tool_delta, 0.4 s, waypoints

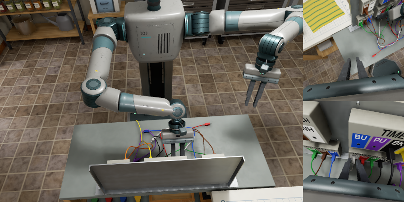R 68 935 411, 2 82 -57, -100 0 -4, 22. L 390 776 619, -10 95 -29, -95 0 30, 22. Base. Camera 1002, -4 77 64, 100 5 0

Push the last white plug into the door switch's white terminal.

R500539360492468518500 L500500500
